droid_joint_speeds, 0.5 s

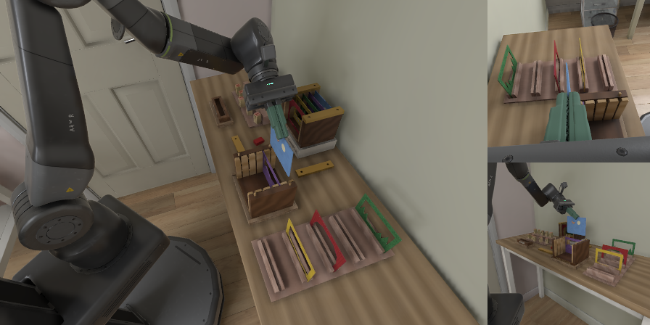R joints 16 39 83 -49 90 -50, 446 -331 224, -54 -63 -56, -76 65 0, 1. Torso joints 394. Camera 102 -472 576, 51 37 -78, 53 -84 -6

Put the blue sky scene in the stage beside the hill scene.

[0.00, 0.05, 0.05, 0.00, -0.06, 0.07, 1.00, 0.000]
